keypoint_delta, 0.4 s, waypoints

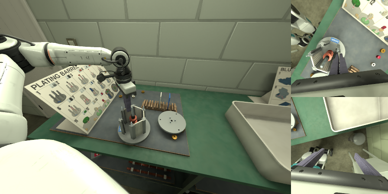R 462 199 -7, 0 100 0, 85 0 -53, 128. L -91 361 365, 0 100 0, -53 0 85, 3. Head 32 38. Camera 488, 0 62 79, 100 0 0

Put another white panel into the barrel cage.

R500500500501500502499500498 L500502500494501508505501492
